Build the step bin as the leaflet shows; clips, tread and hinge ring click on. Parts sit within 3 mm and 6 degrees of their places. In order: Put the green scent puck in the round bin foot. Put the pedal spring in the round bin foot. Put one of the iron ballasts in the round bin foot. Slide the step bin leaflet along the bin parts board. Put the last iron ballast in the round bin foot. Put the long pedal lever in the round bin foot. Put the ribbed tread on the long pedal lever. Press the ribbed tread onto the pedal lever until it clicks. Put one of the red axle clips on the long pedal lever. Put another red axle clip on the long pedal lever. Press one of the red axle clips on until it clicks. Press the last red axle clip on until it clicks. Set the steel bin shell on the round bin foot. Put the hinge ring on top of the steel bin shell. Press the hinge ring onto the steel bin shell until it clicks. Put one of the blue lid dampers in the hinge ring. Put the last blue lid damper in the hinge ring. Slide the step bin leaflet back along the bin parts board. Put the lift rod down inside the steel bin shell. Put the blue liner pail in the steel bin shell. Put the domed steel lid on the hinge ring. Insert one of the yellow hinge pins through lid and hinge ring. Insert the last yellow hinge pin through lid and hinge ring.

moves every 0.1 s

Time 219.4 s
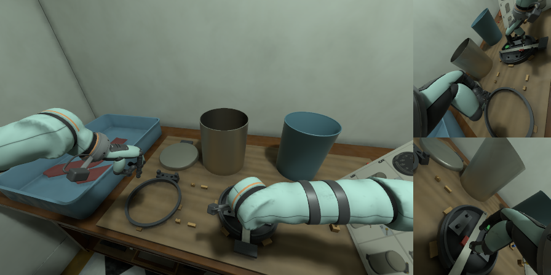C535 R520607315500600501527499596019t513518605i513561605m505537562e587554275 L449578322500600500429500430000t518463567i514459605m505464562e372540263

R508448495
R509446494500502501500
R509446494500503501500e505465492
R509446494501503500500e506466490
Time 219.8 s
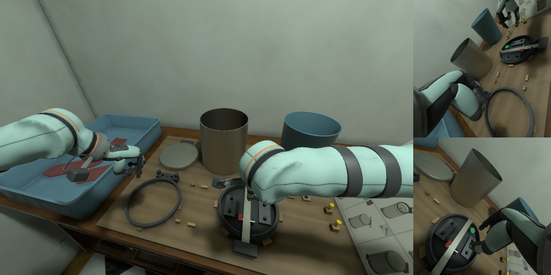C535 R523587313498600503530498595019t513518605i513561605m505537562e591538272 L449578322500600500429500430000t518463567i514459605m505464562e372540263

R509446494501503501500e505466488
R512447494501503501500e507469486
R516448493501503501500
R523452492501505502500
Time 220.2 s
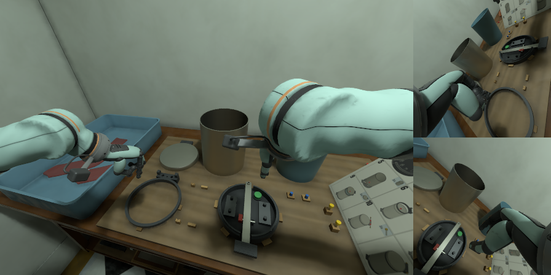C535 R529561311496600505535497594019t513518605i513561605m505537562e594523265 L449579322500600500429500430000t518463567i514459605m505464562e372540263

R531456493502506502500
R539463492502507502500
R545470492502509503500
R549478492503510503500e529503470
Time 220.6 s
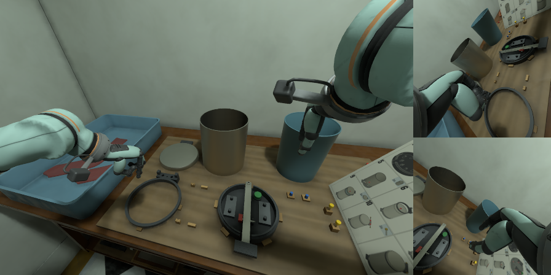C535 R545545308493599508546496589019t513518605i513561605m505537562e605516252 L449579322500600500429500430000t518463567i514459605m505464562e372540263

R551486492503510503500
R553493492503510503500
R554497492503510503500
R554501493503510503500
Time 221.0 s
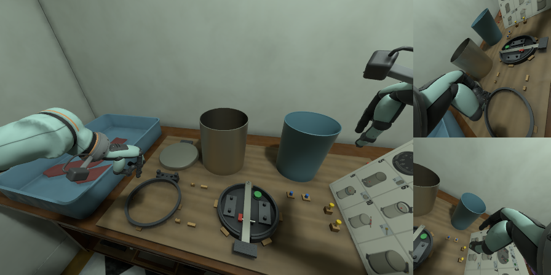C535 R565541305489598514557495582019t513518605i513561605m505537562e617520236 L448578322500600500429500430000t518463567i514459605m505464562e372541263

R553504493503510503500
R553507493503510503500
R553509494503510503500
R552509494504509503500
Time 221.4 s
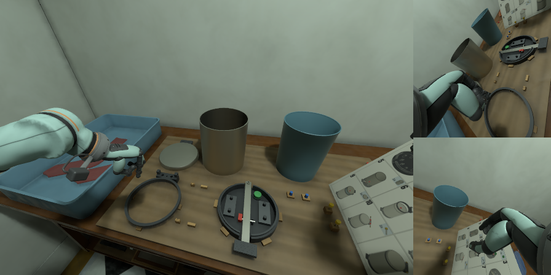C535 R592544302486597521571495571019t513518605i513561605m505537562e625526219 L448578322500600500429500430000t518463567i514459605m505464562e372541263

R552508494504509503500
R552508494503510503500
R553508495503511504500
R553507496503511504500
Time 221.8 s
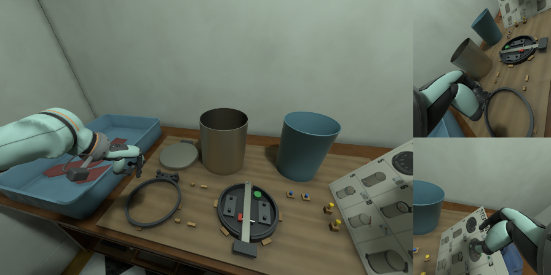C535 R615548301484595528581496559019t513518605i513561605m505537562e627528205 L448578322500600500429500430000t518463567i514459605m505464562e372540264

R551506497504511503500
R548504501504511503500
R541501505504511504500
R527496510503510503500
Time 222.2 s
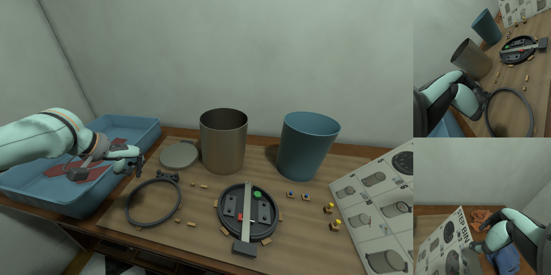C535 R635550301484592535588498547019t513518605i513561605m505537562e627529202 L448578322500600500429500430000t518463567i514459605m505464562e371540264

R512492514503508502500
R503493509502505501500
R499497502
hold
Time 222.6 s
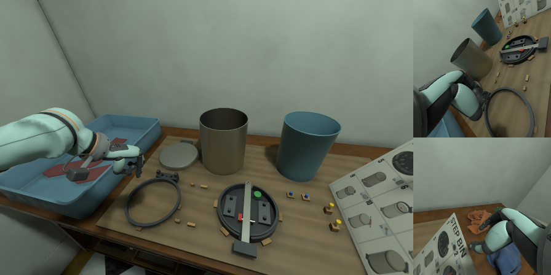C535 R640549305484591539593500538019t513518605i513561605m505537562e627530206 L448578322500600500429500430000t518463567i514459605m505464562e371540263

hold
hold
hold
R499499500
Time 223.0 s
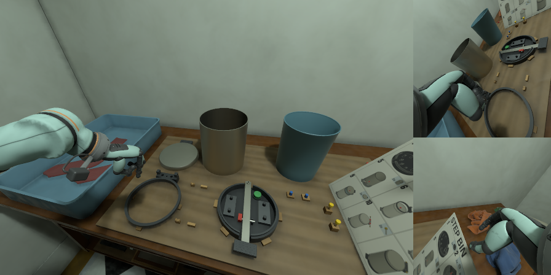C535 R640549305484590540593499538019t513518605i513561605m505537562e627530206 L448578322500600500429500430000t518463567i514459605m505464562e371540264

R498499500
hold
hold
R500498499
hold
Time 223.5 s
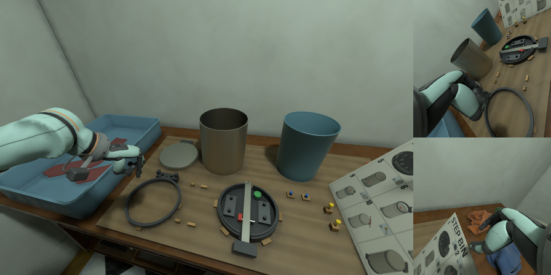C535 R640549306484591540593499538019t513518605i513561605m505537562e627530207 L448578322500600500429500430000t518463567i514459605m505464562e372540263

B500497502
B499489507
B498478514
B497467522
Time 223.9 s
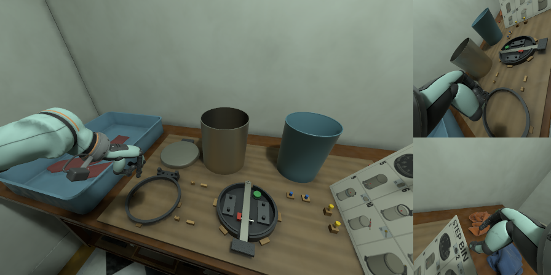C535 R640548305485591539593499538019t513518605i513561605m505537562e628530205 L449579322501600500429500430000t518463567i514459605m505464562e372540264

B497457528
B497449533
B497443537
B497438540
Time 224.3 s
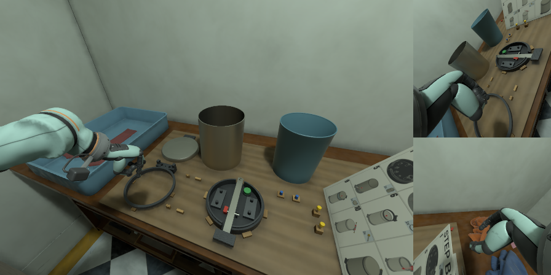C535 R640549306485590540593499538019t513518605i513561605m505537562e624530206 L449578322500600500429500430000t518463567i514459605m505464562e370540267

B497436542
B497437542
B496440540
B496445536
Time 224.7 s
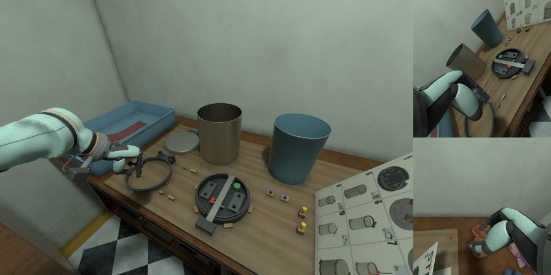C535 R640549306484590540593500538019t513518605i513561605m505537562e624530207 L448578322500600500429500430000t518463567i514459605m505464562e369540267

B497451532
B498459527
B498469520
B498480513
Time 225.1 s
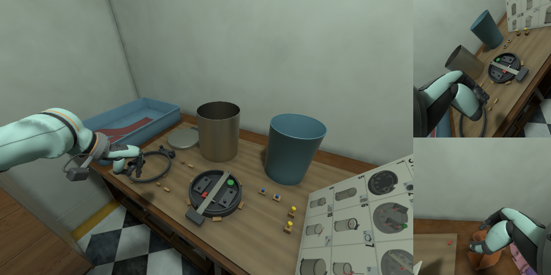C535 R639549306484590540593500538019t513518605i513561605m505537562e625530207 L448578322500600500429500430000t518463567i514459605m505464562e369541265

hold
hold
hold
hold
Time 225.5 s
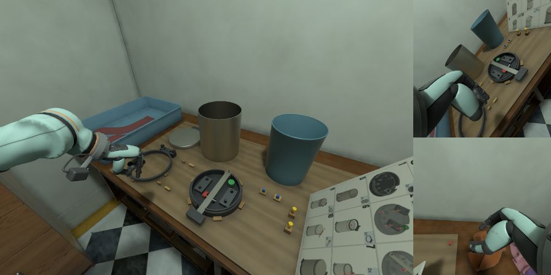C535 R640548306485591540593499538019t513518605i513561605m505537562e628530207 L448579322500600500429500430000t518463567i514459605m505464562e372541263

hold
hold
hold
hold
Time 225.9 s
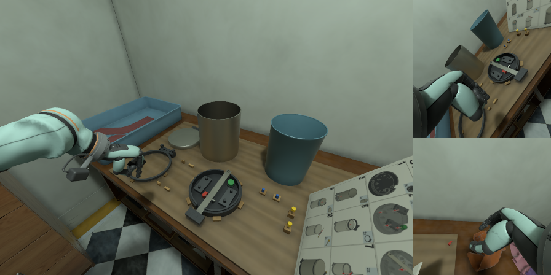C535 R640549306484590540593500538019t513518605i513561605m505537562e627530207 L448578322500600500429500430000t518463567i514459605m505464562e371540264

hold
R502515507
R506534515
R508543520
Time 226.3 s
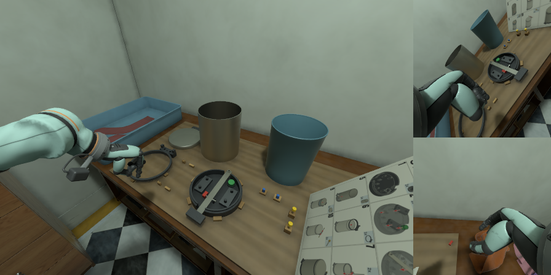C535 R641556309484591539593500538019t513518605i513561605m505537562e628532209 L448578322500600500429500430000t518463567i514459605m505464562e372540264

R508545522
R507546522
R507545521
R507546521
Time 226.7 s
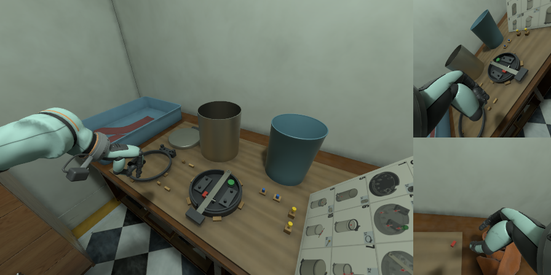C535 R645580320484591539593500538019t513518605i513561605m505537562e629540217 L448578322500600500429500430000t518463567i514459605m505464562e371540263

R507546521500500500500
R507546521
R507546521e494524527
R504545520
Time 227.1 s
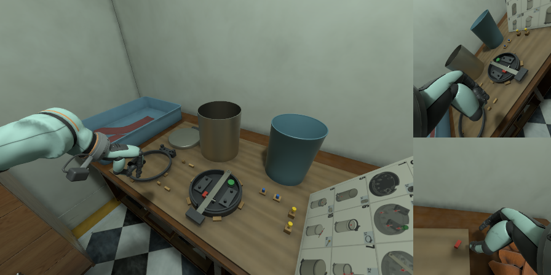C535 R648599329484591539592501538019t513518605i513561605m505537562e627551228 L448578322500600500429500430000t518463567i514459605m505464562e371540263

R499541517
R497533512
R497522508
R498511504
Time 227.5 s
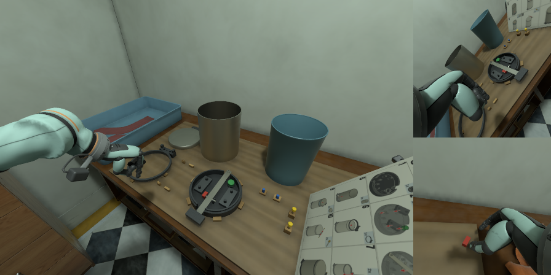C535 R647615335484591539592500538019t513518605i513561605m505537562e624560236 L448578322500600500429500430000t518463567i514459605m505464562e371540263

hold
hold
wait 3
R500497498
hold
